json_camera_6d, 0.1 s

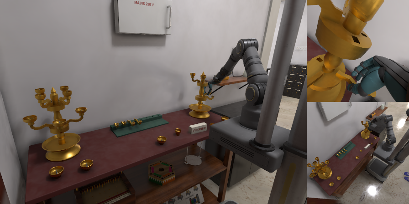R 402 -68 1351, -17 95 25, -53 -31 79, 17, tips 13 21 105, 21 51 105, 5 50 104. Base. Camera 523, 1 -95 -32
{"arm": {"position": [0.402, -0.068, 1.351], "rotation": [-0.831, -0.004, -0.557, -0.529, -0.307, 0.791], "gripper": 0.017, "thumb": [0.013, 0.021, 0.105], "index": [0.021, 0.051, 0.105], "middle": [0.005, 0.050, 0.104]}, "base": [0.000, 0.000, 0.000]}

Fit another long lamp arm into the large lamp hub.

{"arm": {"position": [0.402, -0.068, 1.351], "rotation": [-0.831, -0.004, -0.556, -0.528, -0.308, 0.791], "gripper": 0.018, "thumb": [0.013, 0.022, 0.104], "index": [0.021, 0.054, 0.105], "middle": [0.005, 0.052, 0.105]}, "base": [0.000, 0.000, 0.000]}
